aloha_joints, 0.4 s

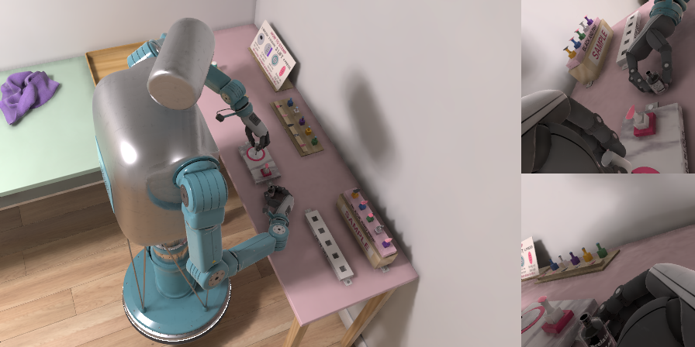R joints -3 13 -15 88 89 -43 -15, 370 -40 817, -13 92 -38, 99 14 0, 20, tips 16 28 124, 24 62 126, 7 63 125. L joints 39 53 -65 122 44 -46 12, 376 126 886, 5 -6 -100, -59 81 -7, 6, tips 14 -37 124, 24 -58 126, 5 -57 125. Torso joints 366. Base. Camera -157 -846 2213, 30 51 -80, 91 -40 9
[0.675, 0.932, -1.143, 2.136, 0.760, -0.810, 0.212, 0.06, 0.014, -0.037, 0.124, 0.024, -0.058, 0.126, 0.005, -0.057, 0.125, -0.058, 0.220, -0.256, 1.532, 1.550, -0.757, -0.260, 0.20, 0.016, 0.028, 0.124, 0.024, 0.062, 0.126, 0.007, 0.063, 0.125, 0.366, 0.000, 0.000, 0.000]

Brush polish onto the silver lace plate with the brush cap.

[0.674, 0.938, -1.153, 2.114, 0.780, -0.780, 0.177, 0.00, 0.017, -0.051, 0.119, 0.022, -0.048, 0.122, 0.005, -0.051, 0.122, -0.057, 0.220, -0.257, 1.529, 1.547, -0.756, -0.257, 0.05, 0.019, 0.047, 0.118, 0.022, 0.051, 0.122, 0.006, 0.055, 0.122, 0.365, 0.000, 0.000, 0.000]
